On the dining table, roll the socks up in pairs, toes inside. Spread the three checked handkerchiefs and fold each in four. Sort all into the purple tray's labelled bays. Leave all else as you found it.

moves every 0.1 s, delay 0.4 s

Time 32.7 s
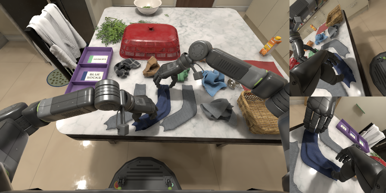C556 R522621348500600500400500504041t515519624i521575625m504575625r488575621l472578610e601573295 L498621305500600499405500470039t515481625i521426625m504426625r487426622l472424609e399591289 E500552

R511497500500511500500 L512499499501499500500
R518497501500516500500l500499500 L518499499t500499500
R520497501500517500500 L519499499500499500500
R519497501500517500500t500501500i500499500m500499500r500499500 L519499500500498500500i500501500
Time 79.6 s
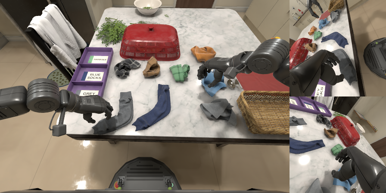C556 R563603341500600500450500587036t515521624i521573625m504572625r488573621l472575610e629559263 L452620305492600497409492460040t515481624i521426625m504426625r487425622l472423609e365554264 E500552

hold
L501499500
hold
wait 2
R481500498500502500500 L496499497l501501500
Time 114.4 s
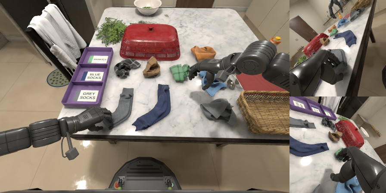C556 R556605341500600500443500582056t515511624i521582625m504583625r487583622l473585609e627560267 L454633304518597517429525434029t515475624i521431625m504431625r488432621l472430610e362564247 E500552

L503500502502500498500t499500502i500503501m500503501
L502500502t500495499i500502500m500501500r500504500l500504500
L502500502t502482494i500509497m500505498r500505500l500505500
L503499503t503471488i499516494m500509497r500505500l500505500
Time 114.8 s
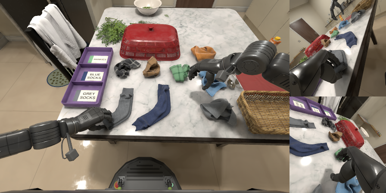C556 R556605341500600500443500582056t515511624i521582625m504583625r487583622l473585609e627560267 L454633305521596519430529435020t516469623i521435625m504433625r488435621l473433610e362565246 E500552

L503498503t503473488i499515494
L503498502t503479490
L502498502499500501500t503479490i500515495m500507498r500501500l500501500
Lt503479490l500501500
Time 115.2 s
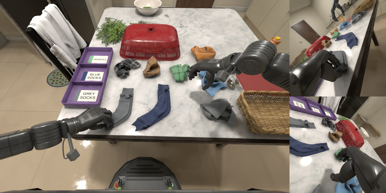C556 R556605341500600500443500582056t515511624i521582625m504583625r487583622l473585609e627560267 L455633306523595521430531436010t516464623i521439625m504437624r488440622l473437610e363566247 E500552

L501499501t503478489i500516494m500507497r500502500l500502500
Lt503477489i499517494m500508497r500502500l500502500
hold
Lm501508497r500501500l500501500
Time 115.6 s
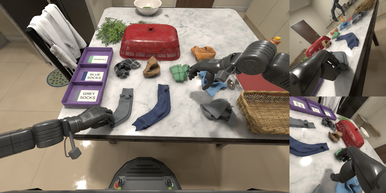C556 R556605341500600500443500582056t515511624i521582625m504583625r487583622l473585609e627560267 L456633307522595521430530435003t515458621i520440625m504440624r488443621l473441610e363567248 E500552

Lt503476489i499518493m501508497r500501500l500502500
Lt503476488r500501500
Li499519493m500509497r500501500
Lt503476488r500502500
Ll500501500
Lt503475487i500520492m501509496
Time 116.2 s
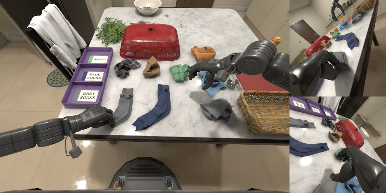C556 R556605341500600500443500582056t515511624i521582625m504583625r487583622l473585609e627560267 L457633307522595520430530435001t516457622i520440626m504441625r488446621l472445610e363567248 E500552

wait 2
L501498502496499504500
L503497503491499509500m501509496
L505496503489500511500
L505497503489500512500e508503528
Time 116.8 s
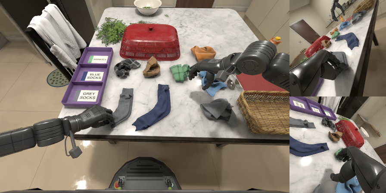C556 R556605340500600500443500582056t515511624i521582625m504583625r487583622l473585609e627560267 L457633307522595520430530435001t516458622i522441626m504442625r488448621l472446610e363567248 E500552

L504497504489499512500
L504496504489499511500m500509496l500501500
L504497503489500511500
L504496503489500511500t503474487
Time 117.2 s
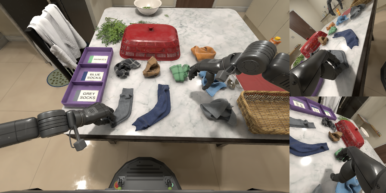C556 R556605340500600500443500582056t515511624i521582625m504583625r487583622l473585609e627560267 L457632308511599509428514432001t516458622i522441626m504442625r488448621l472446610e365568254 E500552

L504496504488498512500r500501500
L503496505487497513500
L504496504487497513500m501509496
L504496504487497513500
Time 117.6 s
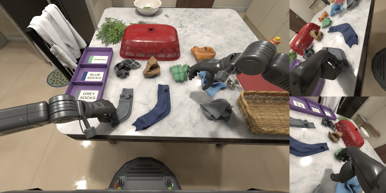C556 R556606341500600500443500582056t515511624i521582625m504583625r487583622l473585609e627560267 L458631309492599492428489431001t516458622i522442626m504443625r488448621l472447610e371571269 E500552

L504497504487497513500
L503497504487497512500
L503498504487497512500
L503498504488497512500
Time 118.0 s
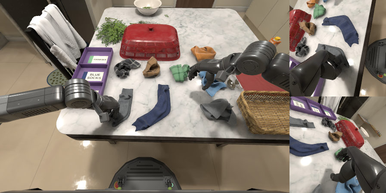C556 R556606340500600500443500582056t515511624i521582625m504583625r487583622l473585609e627560267 L459629310475593473435463433001t517458623i522442626m504443625r488449621l472447610e380572283 E500552

L504499504491495508500
L504500505496493504500
L504501506498492501500
L504501506499491501500
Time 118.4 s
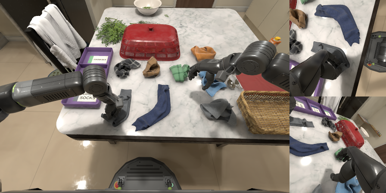C556 R556606340500600500443500582056t515511624i521582625m504583625r487583622l473585609e627560267 L460628311462581455447441439000t517458623i522442626m504444625r488449621l472447610e390572293 E500552

L504502506499491501500
L504502506500491501500
L503501505502492499500
L502500504505492497500e496498498
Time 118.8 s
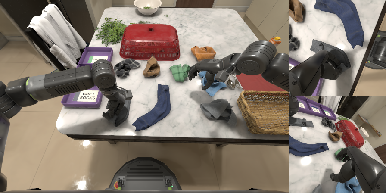C556 R556606340500600500443500582056t515511624i521582625m504583625r487583622l473585609e627560267 L462628313463577448455436437000t516458623i523442626m504444625r488449621l472447610e394572296 E500552

L502499504507493496500
L502499503507493497500
hold
hold
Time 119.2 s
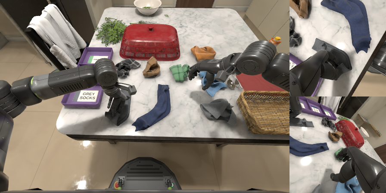C556 R556606340500600500443500582056t515511624i521582625m504583625r487583622l473585609e627560267 L464629315471579445463438430000t516458623i523442626m504444625r488449621l472447610e395573296 E500552

hold
hold
hold
hold
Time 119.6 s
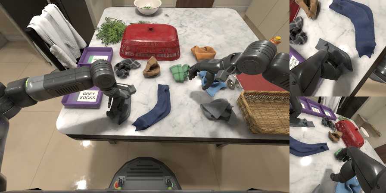C556 R556605340500600500443500582056t515511624i521582625m504583625r487583622l473585609e627560267 L465629317477583449466444425000t516458622i523442626m504444625r488449621l472447610e393573295 E500552

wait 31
L500500501502499499500t502477489i497517493m500507497
L500500503504497498500t502481491i498515494m500506497
L500500503504496498500t501486495i498512496m500505498r500499500l500499500
L500500503504497498500t500498499i500505498m500501499r500495500l500495500
L501500503504497498500t500506501i499500499m500498500r500492500l500494500
L501500503505497498500t500507501m501498500l500495500
L500500502506498498500t500508501i500497500m501496500r500495500l500495500
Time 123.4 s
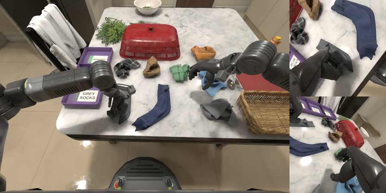C556 R556605340500600500443500582056t515511624i521582625m504583625r487583622l473585609e627560267 L465630318480585451468447422000t515458623i522442626m504443625r488449621l472446610e392573294 E500552

L500500502507499497500t500508501i500496500r500496500l500495500
L500500502508500497500t500504501
L500500502509500497500t500502500i500497500m500497500r500497500l500496500
L500500502509500497500
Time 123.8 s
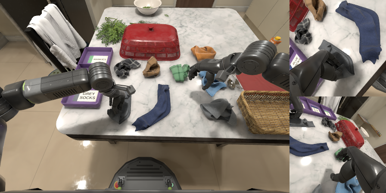C556 R556605340500600500443500582056t515511624i521582625m504583625r487583622l473585609e627560267 L466630320484589456469453417009t515465624i521441625m504441625r488441621l472440610e391574293 E500552

L501499501508500497500t500501500i500498501m500497501r500497500l500497500
L501499501508500497500
L500500501508500497500t500502500i500497500m500497500r500497500l500498500
L500500501509500497500t500502500
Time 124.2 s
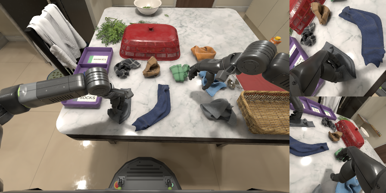C556 R556605340500600500443500582056t515511624i521582625m504583625r487583622l473585609e627560267 L466631321488594467468465412017t515470624i521437625m504437625r488437621l472434610e388575290 E500552

L500500501508500497500
L500499500505500498500
L500499500
hold
